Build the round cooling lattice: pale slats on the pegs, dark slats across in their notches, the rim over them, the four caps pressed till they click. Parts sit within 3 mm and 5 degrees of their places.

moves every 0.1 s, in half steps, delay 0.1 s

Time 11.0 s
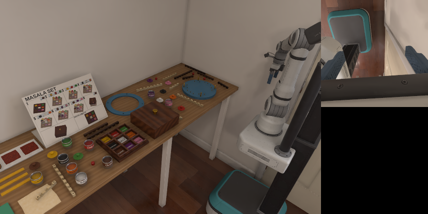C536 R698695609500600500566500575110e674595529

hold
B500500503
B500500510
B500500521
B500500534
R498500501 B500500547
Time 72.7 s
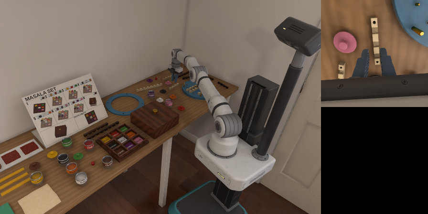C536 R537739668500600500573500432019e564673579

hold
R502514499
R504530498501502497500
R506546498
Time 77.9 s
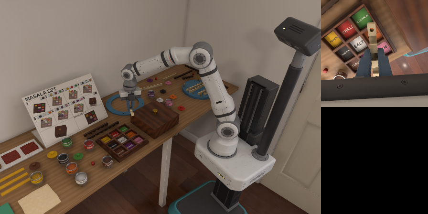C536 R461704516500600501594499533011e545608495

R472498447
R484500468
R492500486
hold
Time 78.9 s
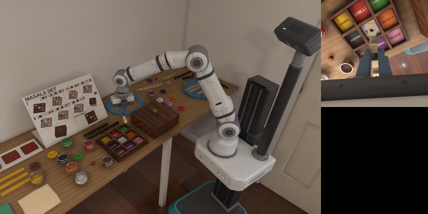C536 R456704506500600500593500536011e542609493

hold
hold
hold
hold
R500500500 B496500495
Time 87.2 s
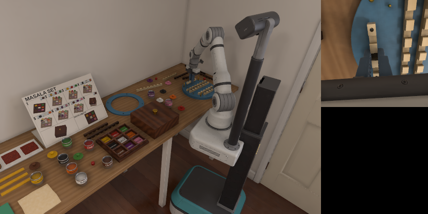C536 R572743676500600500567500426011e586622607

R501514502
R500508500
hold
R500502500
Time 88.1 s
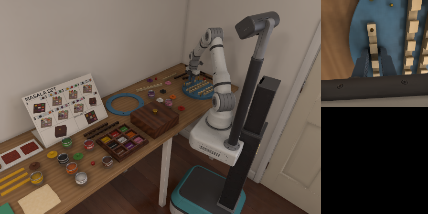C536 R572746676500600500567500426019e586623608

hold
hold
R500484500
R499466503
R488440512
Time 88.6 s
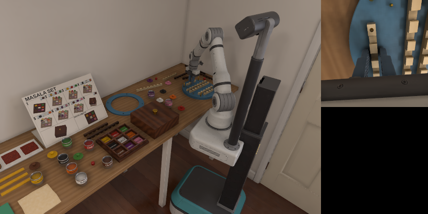C536 R572744676500600500567500426019e586621607

R472428525
R441438550500498500500
R417462571500496500500
R403484583500496500500
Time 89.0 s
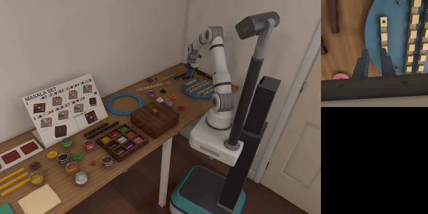C536 R563731684500600500567500426019e581623608

R402496586500496500500
R403506583500496500500
R409514581501494502500
R423526568501496502500
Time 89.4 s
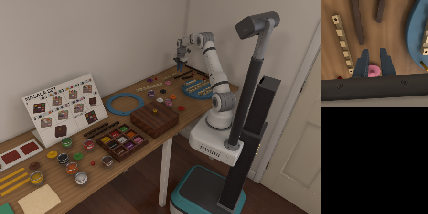C536 R543730701501600500570499428019e571641620

R442532551
R465532530
R484528513
R495514504
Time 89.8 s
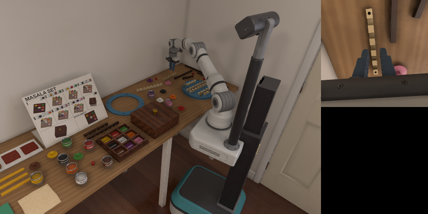C536 R533737710500600499570499429019e566655626

R501506502
R501500502500498500500
hold
hold
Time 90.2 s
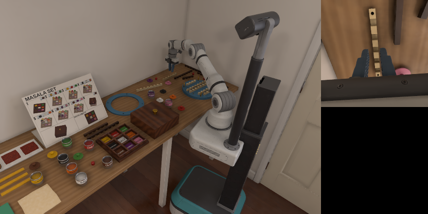C536 R532738711500600500571500430019e565656626

R498514494
R493530490
R491548489
R492554491
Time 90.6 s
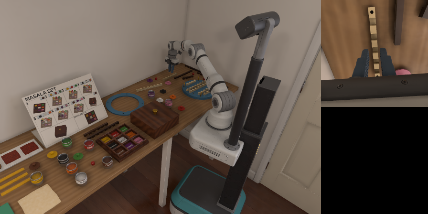C536 R531742710500600500571500430019e565657626

R495548493500502500500
R498532496
R499514498
hold
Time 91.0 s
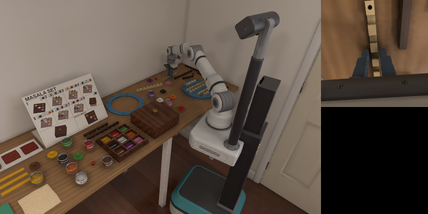C536 R531751708500600500570500429019e564659627

hold
R500500500500500500481
hold
hold
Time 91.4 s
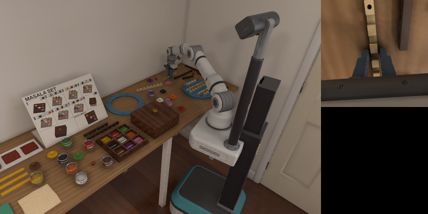C536 R530751708500600500570500429013e564659627

hold
hold
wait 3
R500484500
R502466499
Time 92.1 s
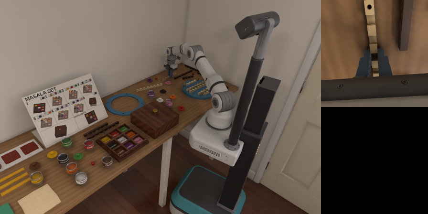C536 R530750708500600500570500429011e564659627

R502434499
R508414492
R533414470
R566430445500502500500
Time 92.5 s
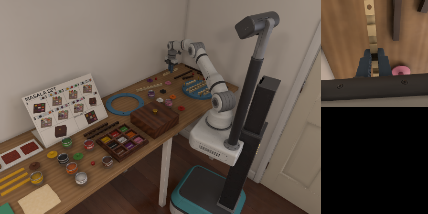C536 R533735706500600500570500429011e566648623

R589456429
R597480421500504500500
R599496418
R599500418497504499500
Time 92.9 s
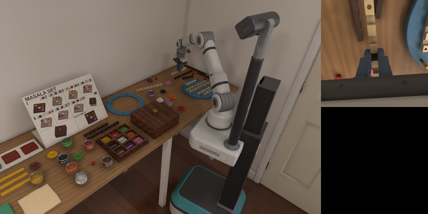C536 R552729691500600501569501428011e577627610

R598504420497504499500
R594510425499504498500
R581516435
R563522449500502500500
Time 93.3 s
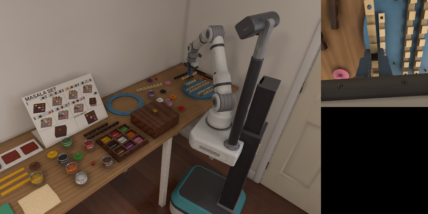C536 R571731675500600500567500426011e587616601

R537524471
R520522485
R507512495
hold
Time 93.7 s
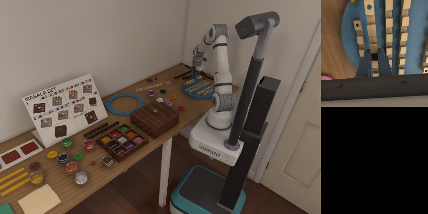C536 R577735671500600500567500426011e589615600

R500500500
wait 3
R500512500
R501526502499502498500
R501534502
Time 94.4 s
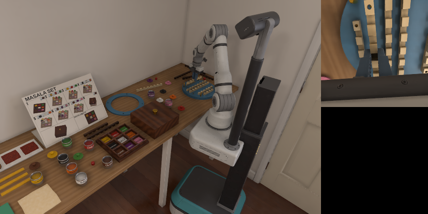C536 R577737670500600500567500426011e589616601

R501532502
R500526500
R500522500
R500516500
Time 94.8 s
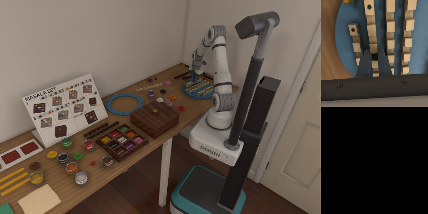C536 R577743671500600500566499425011e588619605

R500514500
R500510500
hold
hold
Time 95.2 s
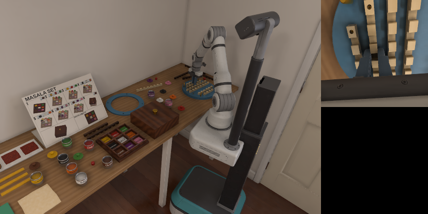C536 R577745671500600500566500425011e588620605

R500504500500500500510
R500504500500500500508
hold
hold
hold
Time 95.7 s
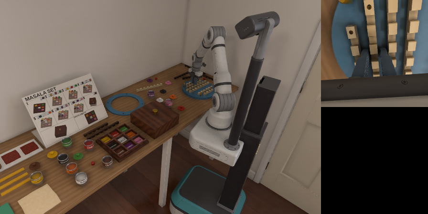C536 R577746671500600500566500425019e588620606

hold
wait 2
R500484500
R497464499
R481438497
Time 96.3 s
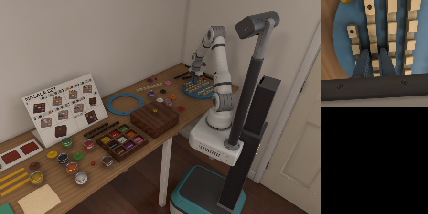C536 R577743671500600500566500425019e588618604

R459424496500502500500
R421438493500504500500
R389464489500508500500
R371484488498510501500
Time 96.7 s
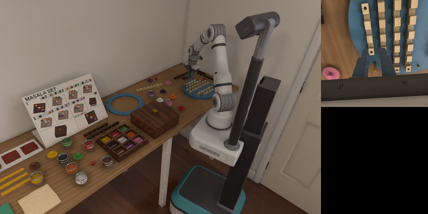C536 R562730669501600500564500423019e582614597

R368494487498510501500
R368498487500510500500
R368502487500512500500
R368500487501512502500
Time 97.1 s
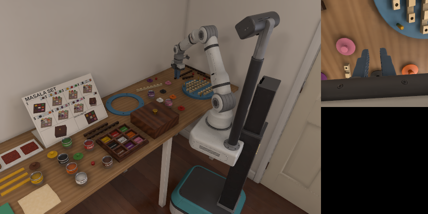C536 R534729667501600500558499418019e569618597

R368500487499512503500
R370500487499510503500
R373502488501508502500
R389502489501506502500
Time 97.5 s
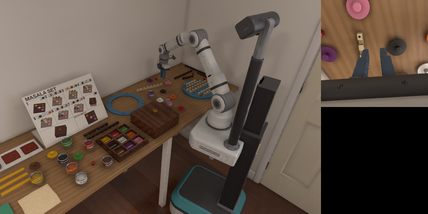C536 R507730664501600500551500414019e556626598

R409502491500506500500
R439502496
R464502498
R484500498
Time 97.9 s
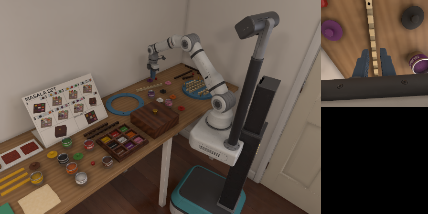C536 R492730663501600500549499413019e548632599

hold
hold
hold
R497512499
R492530497
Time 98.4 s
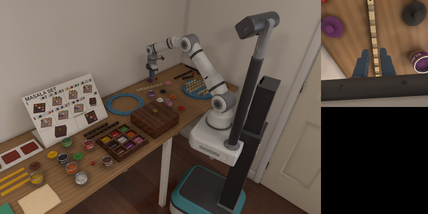C536 R491731663500600500549500413019e548632599

R486556493
R483572492501500502500
R486572493
R491560495
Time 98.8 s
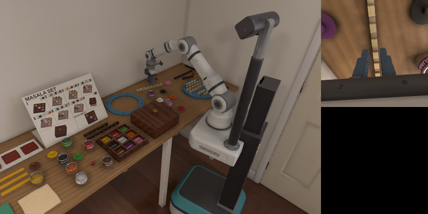C536 R488744661500600500549500413019e544638601

R497542497
R497526499
R500512500
R500504500
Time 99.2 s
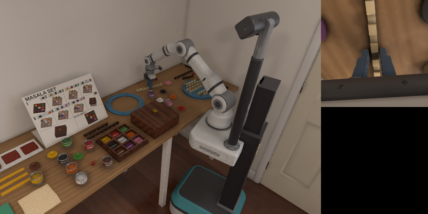C536 R488751661500600500549500413019e542641603

hold
R500500500500500500481
hold
hold
R502498499
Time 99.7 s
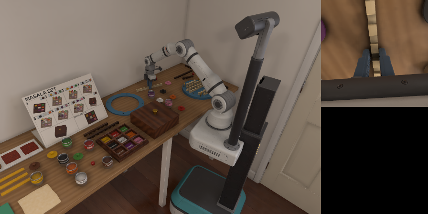C536 R488751661500600500549500413012e542642603

hold
hold
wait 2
R500484500
R500464500
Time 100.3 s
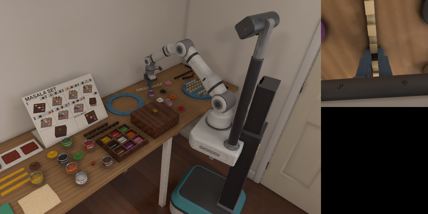C536 R488751661500600500549500413011e542641602

R502432499
R512410497
R550412496500498500500
R593434493498496501500
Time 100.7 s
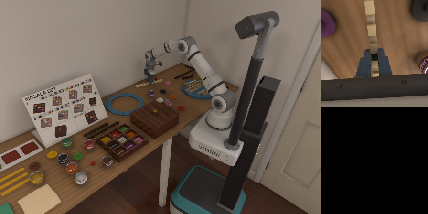C536 R489736661500600501549501413011e548631598

R619462492498494501500
R629484490499492498500
R631496491501492497500
R631500491499492498500
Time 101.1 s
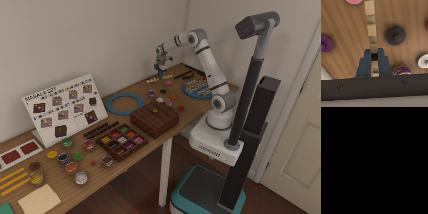C536 R514729659499600500553501415011e563619594

R631500491499490498500
R631502491499490498500
R631500491499490498500
R631500491500492500500
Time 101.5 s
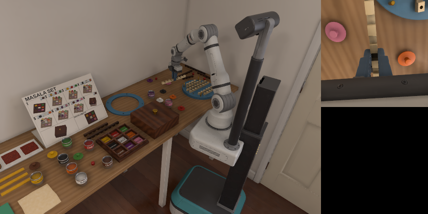C536 R542729657499600500559500419011e576612590

R631500491502492499500
R631502491501492497500
R629504492499492498500
R623508492499492498500
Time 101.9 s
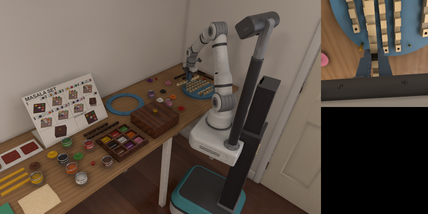C536 R569729655499600500564501423011e589607587

R606514493
R585522494501496497500
R554524498
R526522500
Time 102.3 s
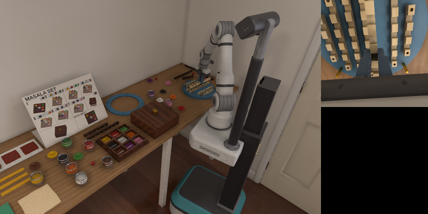C536 R590733654500600500567500425011e596607588

R509514500
hold
hold
hold
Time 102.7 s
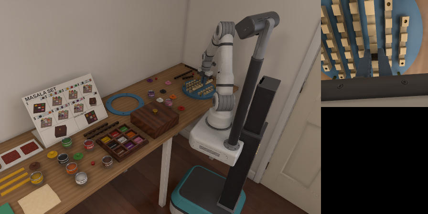C536 R592735654500600500567500426011e596608589

R500512500
R500524500
R500532500
R500532500
